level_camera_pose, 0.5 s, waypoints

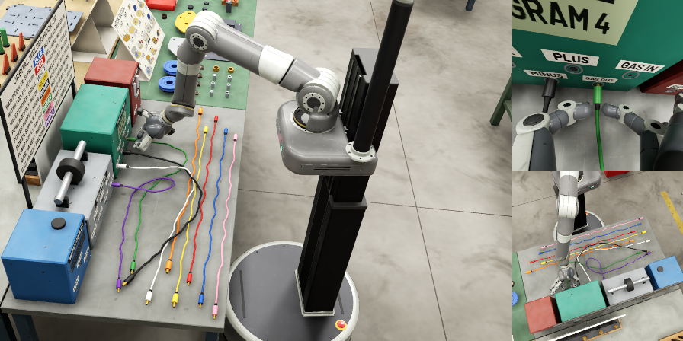R -326 1454 1720, -64 76 15, 7 -14 99, 15, tips 0 -22 158, 30 126 156, 0 17 162, -30 122 160. Base. Camera 1490, 6 67 74, 100 -9 0
R419863680436576515507486599015t500500500i500500500m500500500r500500500 B500500500

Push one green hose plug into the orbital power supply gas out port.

R420864680436575516507486599009t500506499i500499501m500496498r500503497
